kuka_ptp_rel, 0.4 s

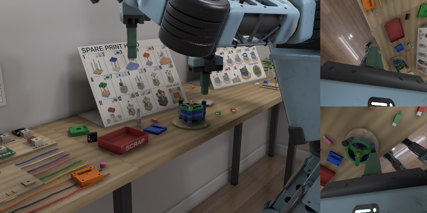R joints 98 20 -91 120 -101 91 -33, 335 -28 117, 0 0 -100, -73 -68 0, 0. L joints 108 70 -66 115 -80 111 -99, 402 367 302, 1 0 -100, 56 -83 0, 0. Torso joints 466. Base. Camera -4 1097 429, 39 -87 -30, -91 -41 0

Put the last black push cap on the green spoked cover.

R: PTP_REL {A1 -0.03, A2 9.08, A3 0.31, A4 5.05, A5 -0.12, A6 -0.42, A7 -2.37}
R: GRIP(13.4)
L: PTP_REL {A1 0.04, A2 -0.07, A3 0.01, A4 0.08, A5 0.03, A6 0.04, A7 0.15}
